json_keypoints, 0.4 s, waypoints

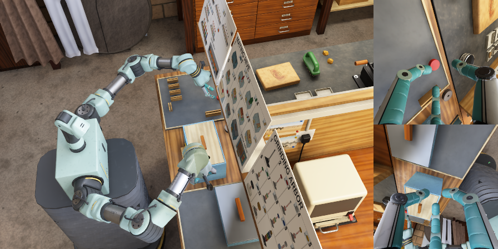R 506 -207 217, 9 25 -96, -97 25 -3, 30, tips 0 -23 146, 20 12 146, -20 12 147. L 674 345 76, 56 -10 -82, 82 21 53, 57, tips 0 45 146, 15 -9 146, -40 -23 147. Base. Camera 414 -936 1527, 5 60 -80, 98 -16 -7
{"right": {"points": [494.8, -236.7, 332.5, 530.6, -213.1, 217.6, 481.8, -200.3, 216.1], "thumb": [0.0, -23.0, 146.1], "index": [20.2, 11.9, 146.5], "middle": [-20.1, 11.6, 146.8]}, "left": {"points": [607.4, 357.5, 175.2, 705.8, 353.0, 96.6, 642.5, 337.2, 55.9], "thumb": [0.0, 44.8, 146.4], "index": [15.4, -9.1, 146.3], "middle": [-40.5, -23.1, 146.7]}, "base": [0.0, 0.0, 0.000]}

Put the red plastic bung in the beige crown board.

{"right": {"points": [470.4, -350.4, 338.4, 509.9, -318.8, 226.7, 462.9, -300.6, 226.6], "thumb": [0.0, -22.4, 146.2], "index": [19.7, 12.0, 146.5], "middle": [-19.6, 11.6, 146.2]}, "left": {"points": [626.0, 357.9, 147.4, 726.7, 354.6, 71.7, 664.9, 339.6, 28.9], "thumb": [0.0, 44.9, 146.4], "index": [15.6, -9.0, 146.3], "middle": [-40.8, -23.2, 146.7]}}
